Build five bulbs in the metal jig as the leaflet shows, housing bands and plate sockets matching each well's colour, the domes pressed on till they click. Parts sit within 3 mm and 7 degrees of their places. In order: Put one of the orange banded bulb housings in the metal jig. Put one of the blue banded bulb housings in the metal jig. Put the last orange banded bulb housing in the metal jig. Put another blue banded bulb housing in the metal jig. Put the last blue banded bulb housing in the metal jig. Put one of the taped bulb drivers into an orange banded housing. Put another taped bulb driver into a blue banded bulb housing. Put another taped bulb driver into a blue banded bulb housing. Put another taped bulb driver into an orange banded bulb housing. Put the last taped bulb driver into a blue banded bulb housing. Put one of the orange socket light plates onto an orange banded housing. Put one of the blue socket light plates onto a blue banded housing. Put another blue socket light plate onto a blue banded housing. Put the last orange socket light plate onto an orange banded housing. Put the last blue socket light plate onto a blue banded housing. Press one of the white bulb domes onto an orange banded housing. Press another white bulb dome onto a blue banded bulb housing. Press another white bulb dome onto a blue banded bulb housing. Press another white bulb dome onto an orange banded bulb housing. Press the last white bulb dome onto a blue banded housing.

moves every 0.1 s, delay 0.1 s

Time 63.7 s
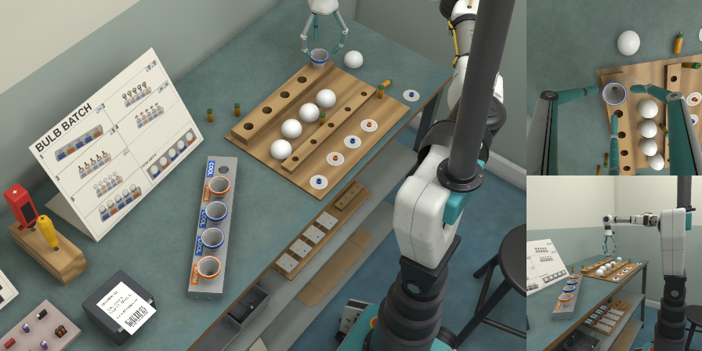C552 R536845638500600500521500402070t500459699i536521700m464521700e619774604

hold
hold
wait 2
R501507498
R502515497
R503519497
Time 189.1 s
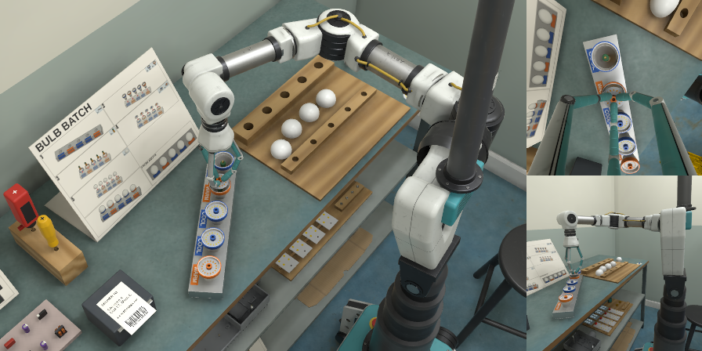C552 R470846518500600499571499429009t500488699i507506699m489505699e540776572

R500508500
R500511500
R500510499
R501509499
R501507498
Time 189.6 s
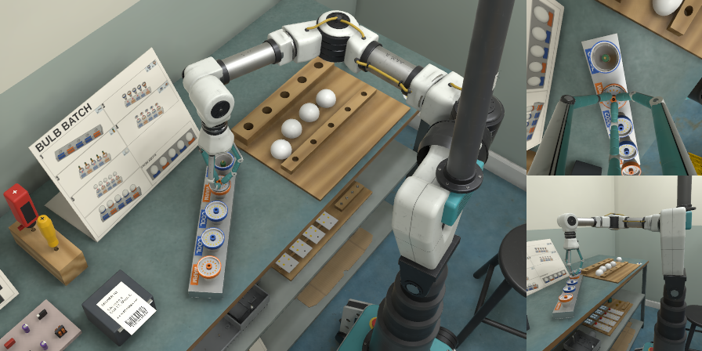C552 R470850518500600499571499429009t500488699i508506699m490506699e540778572

hold
hold
R500500499
hold
R500500499
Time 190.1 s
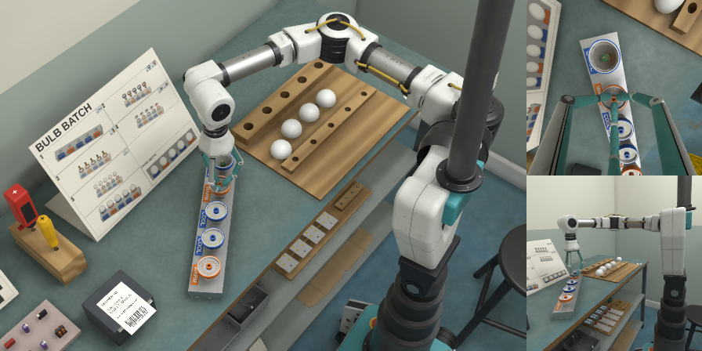C552 R470851518500600499571499429009t500488699i508506699m490506699e540779572

hold
Rt500503500i497497499m504497499
Rt500500501i499500500m500500501
Rt500499500i501501500m499501500
Rt500498500i501501500m499501500
Rt500497499i502501499m498501499
Rt500497500i502501500m497502500
Rt500497500i502501500
Rt500497500
R501493499m498501500
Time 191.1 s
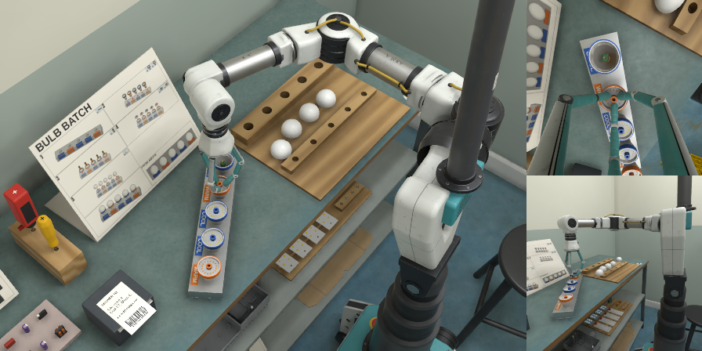C552 R470851518500600499571499429016t500485699i511507699m487508699e540779572

R502482500i502500500
R512477507500502500500t500501500i502501500
R529481519500505500500i502501501m500500501
R545491530500508500500t500500501i502501501
R554498537500510500500
